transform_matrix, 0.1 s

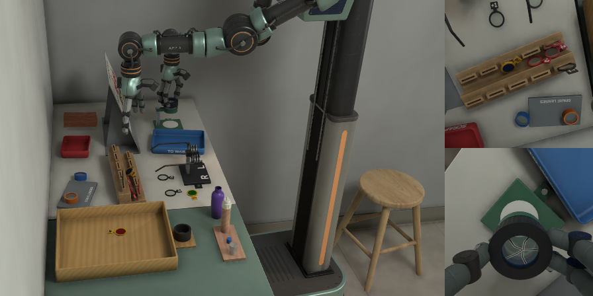R 433 -255 115, 0 0 -100, 75 66 1, 46, tips 0 -32 145, 12 32 147, -12 31 146. L 636 104 236, 0 0 -100, 43 90 0, 126, tips 0 75 145, 12 -74 147, -12 -74 147. Base. Camera 887 1695 1065, -28 -82 -50, -95 29 6
right matrix: -0.657 0.754 0.005 0.433 0.754 0.657 0.003 -0.255 -0.001 0.006 -1.000 0.115; gripper: 0.046; thumb: 0.000 -0.032 0.145; index: 0.012 0.032 0.147; middle: -0.012 0.031 0.146
left matrix: -0.902 0.433 -0.004 0.636 0.433 0.902 0.005 0.104 0.006 0.002 -1.000 0.236; gripper: 0.126; thumb: 0.000 0.075 0.145; index: 0.012 -0.074 0.147; middle: -0.012 -0.074 0.147
base: 0.000 0.000 0.000

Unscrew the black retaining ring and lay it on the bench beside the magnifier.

right matrix: -0.933 0.359 0.005 0.433 0.359 0.933 -0.003 -0.257 -0.006 -0.001 -1.000 0.115; gripper: 0.031; thumb: 0.000 -0.004 0.135; index: 0.012 0.008 0.140; middle: -0.012 0.008 0.140
left matrix: -0.902 0.433 -0.004 0.636 0.433 0.902 0.005 0.103 0.006 0.003 -1.000 0.236
